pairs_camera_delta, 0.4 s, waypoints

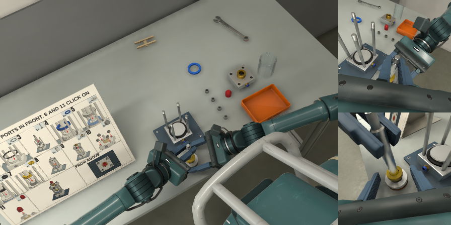R 68 143 1040, -82 38 43, -15 -86 48, 66. L 58 103 972, 63 -39 67, 75 54 -38, 15. Base. Camera 1019, -11 -47 -88

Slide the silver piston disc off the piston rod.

R: position x=-2 y=+0 z=+0 rotation rx=+0.1 ry=+0.0 rz=+0.1 grip=-40 | L: position x=+0 y=+1 z=+1 rotation rx=-0.1 ry=-0.1 rz=+0.1 grip=-15 | base forward=+0 left=+0 turn_left=+0.0
